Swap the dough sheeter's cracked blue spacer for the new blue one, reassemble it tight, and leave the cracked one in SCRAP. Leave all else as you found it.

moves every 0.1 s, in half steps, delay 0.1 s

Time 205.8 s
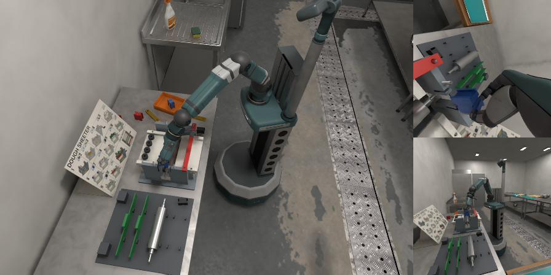C554 R453767415451586515484508402012t515527624i515562625m507545562e541691495

hold
hold
hold
R500504500501500499500
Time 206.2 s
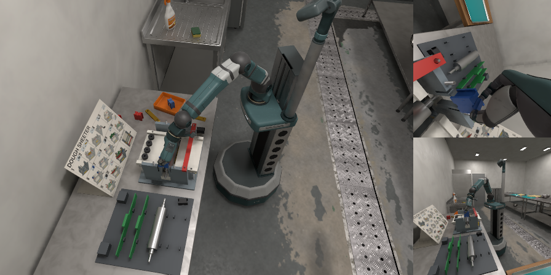C554 R453768415451586515484508402012t515527624i515562625m507545562e541691495

R501508499503500497500
R501512499
R501512499
R500512500
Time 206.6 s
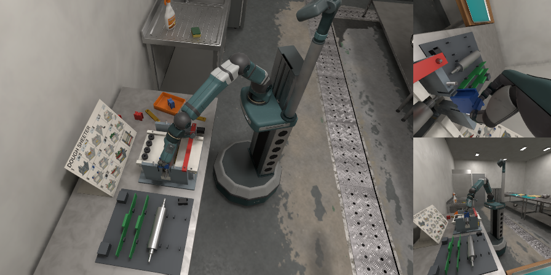C554 R453770415452586516484509402012t515527624i515562625m507545562e540692494

R500512500
hold
hold
hold
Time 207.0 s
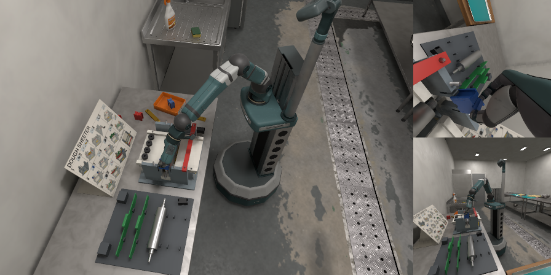C554 R453772415452586516484509402012t515527624i515562625m507545562e539693493

hold
R497514503
R496528504
R497538503
R499542501
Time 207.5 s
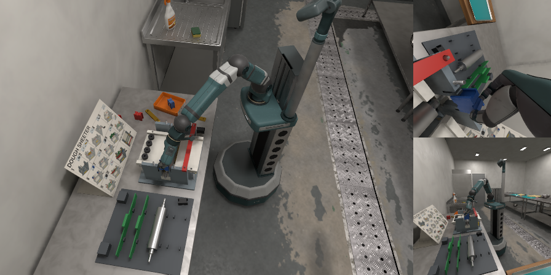C554 R453776415452586516484509402012t515527624i515562625m507545562e539693493

R500544500
R500546500
R501544501
R501540501
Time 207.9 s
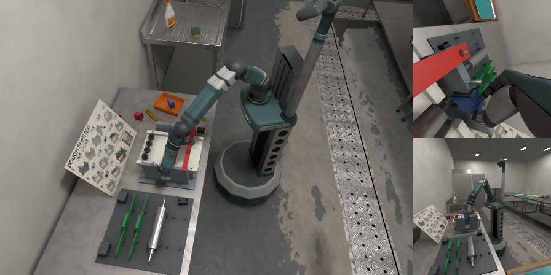C554 R453785415452586516484509402012t515527624i515562625m507545562e536696491

R501532501
R500524500
hold
hold
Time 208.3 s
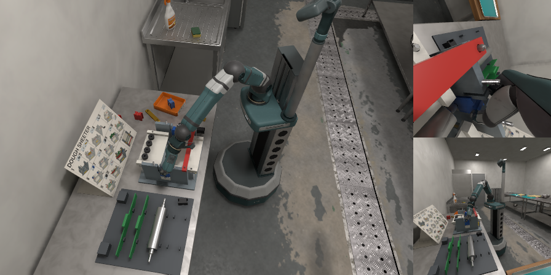C554 R453792415452586516484509402012t515527624i515562625m507545562e535699489

hold
Rt500508498i501493498
Rt500499500i500499500
Rt500498500i500502500
Rt500496500i500504500
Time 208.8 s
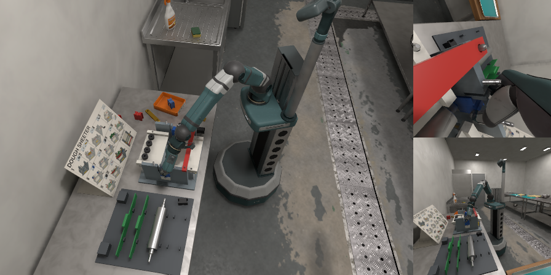C554 R453792415452586516484509402013t515526624i515563625m507545562e535699489

Rt500491500i500512500m500500502
Rt500491500i500512500m500497504
Rt500496500i500508500m500499508
Rm500498508
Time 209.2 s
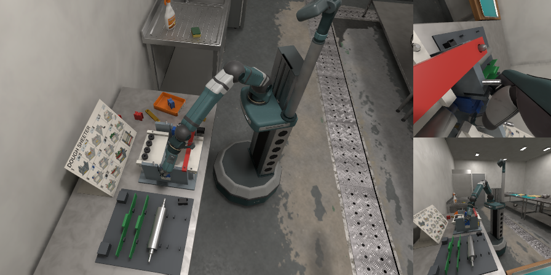C554 R453792415452586516484509402025t515519624i515573626m507544564e535699489

Rm500500506
Rm500500504
R500488503497504497500m500501503
R500462506495510494500
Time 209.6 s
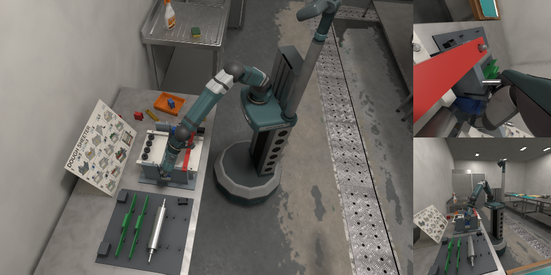C554 R453792415452586516484509402026t515518624i515575626m507543572e535699489

R502436523492518491500t500488500i500512500
R506420546489524488500
R511430571486530488500
R514452593488530489500
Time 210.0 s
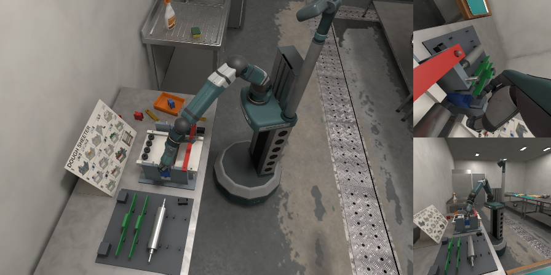C554 R453781420459590516473505404038t515511625i515584626m507544574e538693495

R514474608489530491500
R516486613492528491500
R514492614492528491500
R514492614493528493500
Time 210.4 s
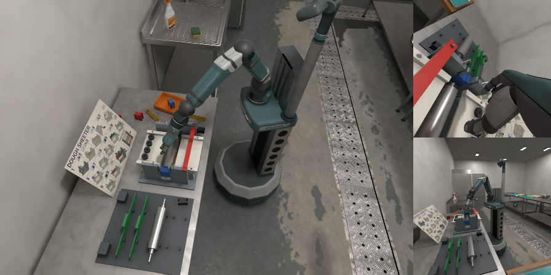C554 R457774441469594516453499412044t515506624i515587626m507544574e546682507

R513492615492530494500
R515492618492532494500
R515492618492532494500
R514492617492534494500
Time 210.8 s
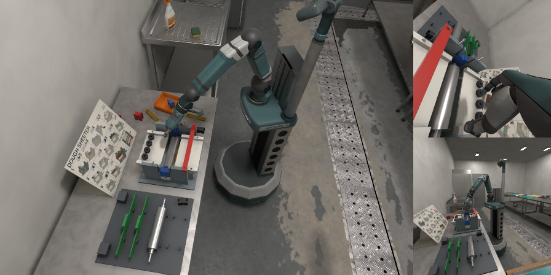C554 R461772464477596515435496424045t515506624i515587626m507544574e555676518

R514492617492534494500
R514492617492536494500
R515492618490536495500
R514492617490538495500
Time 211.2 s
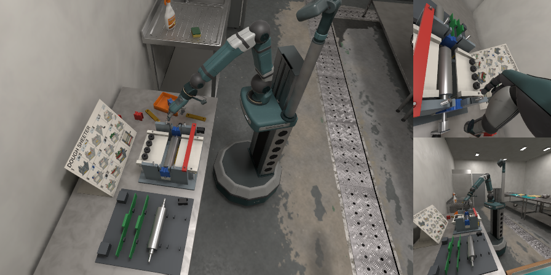C554 R465770487484598513418494443045t515506624i515587626m507544574e564672527

R514492617492538497500
R514492614492538497500
R514492611492538497500
R514494608493538498500
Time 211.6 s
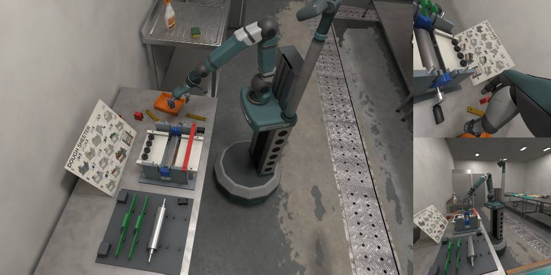C554 R469769507489599509407493464045t515506624i515587626m507544574e573670532

R514494608492538500500
R514492608492538500500
R513492607492538500500
R515492606492538500500
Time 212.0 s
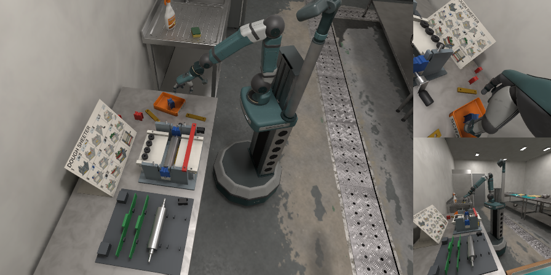C554 R473768530492600504400492495045t515506624i515587626m507544574e580670534

R515494606493538501500
R515494606493538501500
R516494604493538501500
R517492606493538501500
